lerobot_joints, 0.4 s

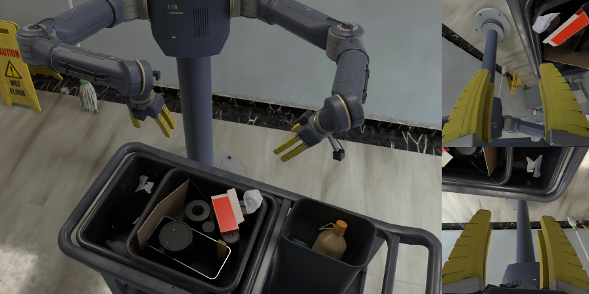R joints 106 28 -94 91 -102 115 -130, 570 -105 1178, -19 9 -98, -41 -91 0, 80. L joints 101 36 -94 57 -103 133 -151, 665 286 1188, -32 -39 -87, 78 -63 0, 78. Camera 1398 59 2085, -63 3 -78, 4 100 0
{"right_j1.pos": 105.8, "right_j2.pos": 28.0, "right_j3.pos": -93.9, "right_j4.pos": 91.2, "right_j5.pos": -101.8, "right_j6.pos": 114.8, "right_j7.pos": -130.1, "right_grip.pos": 72, "left_j1.pos": 101.4, "left_j2.pos": 35.9, "left_j3.pos": -93.9, "left_j4.pos": 57.1, "left_j5.pos": -103.3, "left_j6.pos": 133.2, "left_j7.pos": -150.8, "left_grip.pos": 71}

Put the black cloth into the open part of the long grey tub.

{"done": true}
